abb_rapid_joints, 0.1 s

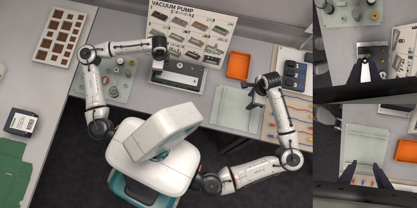R joints 102 49 -85 90 98 -104 120, 489 -277 982, 0 0 -100, 98 22 0, 56. L joints 101 41 -86 101 101 -99 -10, 451 177 959, 0 0 -100, 95 32 0, 22. Torso joints 294. Base. Camera -69 -76 2267, 26 14 -96, 45 -89 -1
T_ROB_R: MoveAbsJ [102.0,48.7,-84.8,90.3,98.4,-104.1,120.2], vmax, fine, tool0;
T_ROB_R: g_MoveTo 56.4;
T_ROB_L: MoveAbsJ [101.1,40.7,-86.4,101.1,100.6,-98.9,-10.1], vmax, fine, tool0;
T_ROB_L: g_MoveTo 21.5;
Set_torso [293.9];
Set_base [0.0,0.0,0.0];

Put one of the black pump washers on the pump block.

T_ROB_L: MoveAbsJ [100.8,40.8,-86.5,101.3,100.3,-98.7,-10.1], vmax, fine, tool0;
T_ROB_L: g_MoveTo 0.0;
